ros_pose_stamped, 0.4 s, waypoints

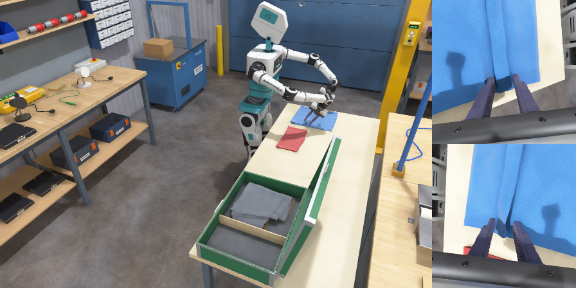R 446 -101 36, -46 14 -88, 88 -1 -47, 38. L 446 138 34, -47 -14 -87, -88 0 47, 38. Base. Camera 842 -2290 1319, -40 72 -57, 89 46 -4
right_pose: {position: {x: 0.4464, y: -0.1015, z: 0.0363}, orientation: {x: -0.699, y: -0.670, z: 0.124, w: 0.217}}
right_gripper: {position: 0.0377}
left_pose: {position: {x: 0.4464, y: 0.1377, z: 0.0343}, orientation: {x: 0.695, y: -0.673, z: -0.123, w: 0.220}}
left_gripper: {position: 0.0379}
base: {forward: 0.0000, left: 0.0000, turn_left: 0.000}

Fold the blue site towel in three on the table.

right_pose: {position: {x: 0.4707, y: -0.1016, z: 0.0585}, orientation: {x: -0.705, y: -0.685, z: 0.070, w: 0.168}}
left_pose: {position: {x: 0.4715, y: 0.1384, z: 0.0570}, orientation: {x: 0.702, y: -0.688, z: -0.071, w: 0.170}}
